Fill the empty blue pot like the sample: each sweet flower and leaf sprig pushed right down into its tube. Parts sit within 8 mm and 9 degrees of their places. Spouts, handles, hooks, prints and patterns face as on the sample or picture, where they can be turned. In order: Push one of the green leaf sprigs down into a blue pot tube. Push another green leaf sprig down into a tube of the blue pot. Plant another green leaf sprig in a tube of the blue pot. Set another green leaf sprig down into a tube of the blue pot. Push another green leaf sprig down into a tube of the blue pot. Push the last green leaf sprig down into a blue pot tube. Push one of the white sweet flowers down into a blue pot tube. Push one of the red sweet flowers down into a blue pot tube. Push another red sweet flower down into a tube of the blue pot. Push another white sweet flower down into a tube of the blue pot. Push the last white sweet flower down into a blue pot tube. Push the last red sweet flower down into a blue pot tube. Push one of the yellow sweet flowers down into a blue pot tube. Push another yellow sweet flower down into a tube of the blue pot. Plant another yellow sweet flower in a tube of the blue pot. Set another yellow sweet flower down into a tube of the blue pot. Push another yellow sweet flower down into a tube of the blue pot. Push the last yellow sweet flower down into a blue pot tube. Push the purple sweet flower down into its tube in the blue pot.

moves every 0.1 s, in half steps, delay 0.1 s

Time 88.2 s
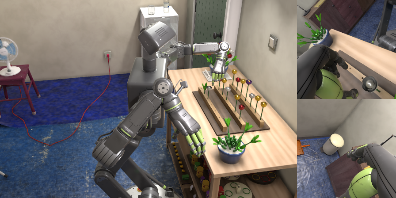C532 R533677462500600500577500436096t515488623i521606624m504606625r487607622l472604602e462680454 L598738681492599494534509594029t515484624i515423625m506456574r490460566l479461560e541696705

L469522576507534489500
L468528574506530491500
L474532556504522495500
L484532536502510496500
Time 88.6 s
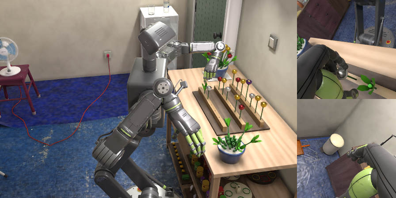C532 R532677462500600500577500436096t515488623i521606624m504606625r487607622l472604602e462680454 L591743697499600499555501583029t515484624i515423625m506456574r490460566l479461560e536694707

L495520515
L499506503
hold
hold
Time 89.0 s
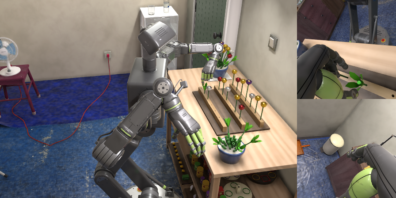C532 R532677462500600500577500436096t515488623i521606624m504606625r487607622l472604602e462680454 L590747701500600500557500582029t515484624i515423625m506456574r490460566l479461560e535694708

hold
hold
L502498499
L503498498
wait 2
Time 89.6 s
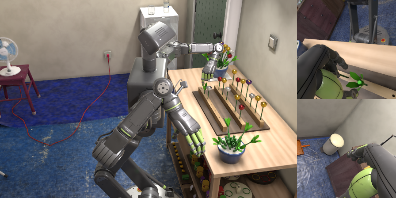C532 R532677462500600500577500436096t515488623i521606624m504606625r487607622l472604602e462680454 L590747700500600500557500582029t515484624i515423625m506456574r490460566l479461560e535695708

hold
L499500498500510500500
L499500498500520500500
L500500500500524500500
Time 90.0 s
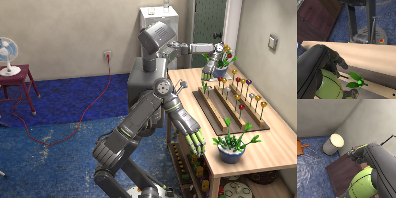C532 R532677462500600500577500436096t515488623i521606624m504606625r487607622l472604602e462680454 L590747700500600500563500578029t515484624i515423625m506456574r490460566l479461560e537695707

L500500500500524500500e514496496
L500500500500528500500e517486497
L500500500500534500500e518482496
L500502500498536501500e520478495
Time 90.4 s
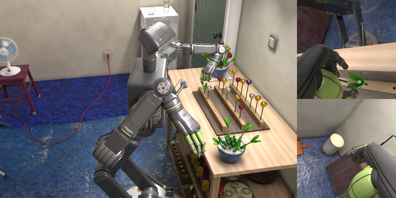C532 R533677462500600500577500436096t515488623i521606624m504606625r487607622l472604602e462680454 L590748700500600500576500564029t515484624i515423625m506456574r490460566l479461560e539694706

L500502500498536501500e516476495
L499502503500536500500
L499502503501536502500e511484495
L500504500501532502500
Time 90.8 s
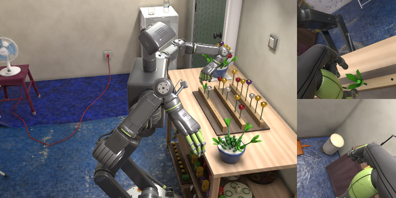C532 R533677462500600500577500436096t515488623i521606624m504606625r487607622l472604602e462680454 L590748701500600499591500541029t515484624i515423625m506456574r490460566l479461560e542690705

L500506500500528500500
L497520499500516500500
L500532500500506500500
L500538500
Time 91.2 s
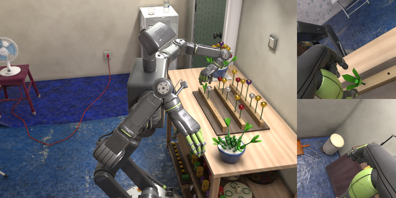C532 R533677461500600500577500436096t515488623i521606624m504606625r487607622l472604602e463680454 L590752701500600500597500525029t515484624i515423625m506456574r490460566l479461560e544689705

L500534500
L500520500
hold
hold
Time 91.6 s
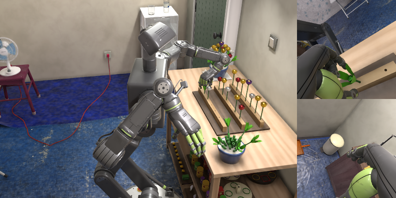C532 R533677462500600500577500436096t515488623i521606624m504606625r487607622l472604602e463680454 L591758701499600500597501525029t515484624i515423625m506456574r490460566l479461560e545691704

hold
Lt500488500i500512500
hold
Lt500489500i500513500
Lt500490500i500506500
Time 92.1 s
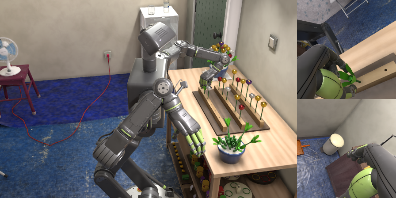C532 R533677462500600500577500436096t515488623i521606624m504606625r487607622l472604602e463680454 L590758701500600500597500525014t515474624i515433626m506456574r490460566l479461560e545691704

Lt500499500i500502499
Lt500498499i501506498m500500499r500500499l500500499
Lt501497498i502509497m500500497r500500497l500500497
Lt501495498i501507498l501500497
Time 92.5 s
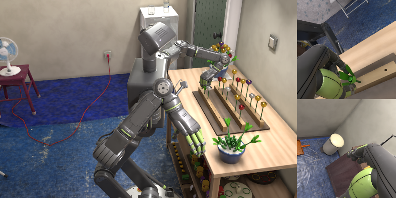C532 R533677462500600500577500436096t515488623i521606624m504606625r487607622l472604602e463680454 L590758701500600500597500525011t515473624i515437625m506456573r490460565l479461558e545691704

Lt501492498i501506499m500500497r500500497
L497496499m500500497r500500497l501499498
L499482498m500500497l500500498
L500458500i500507498m500500497r500500497l500500498
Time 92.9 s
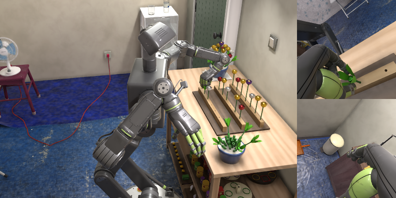C532 R533677462500600500577500436096t515488623i521606624m504606625r487607622l472604602e463680454 L590757701499600500597501525010t515472624i516437625m507456569r491460561l479460556e545691704

L500438500m500500497l500500498e494472506
L500430500e494454506
L499430498499500498500m500500497r499499498l500499499
L499428498
